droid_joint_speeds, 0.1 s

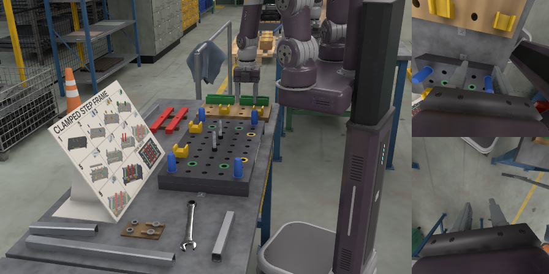R joints 48 0 20 129 0 31 0, 232 -382 180, 0 0 -100, 75 66 0, 40. L joints -22 8 33 125 -3 14 136, 293 99 99, 0 1 -100, -93 -37 -1, 55. Torso joints 722. Base. Camera -473 1485 643, 52 -75 -40, -83 -56 -3

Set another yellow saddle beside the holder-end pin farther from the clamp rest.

[0.00, 0.00, 0.00, 0.00, 0.00, 0.00, 0.00, 0.58, -0.72, 0.32, -0.07, -0.42, 0.00, 0.17, 0.73, 0.41, 0.000, 0.000, 0.000, 0.00]
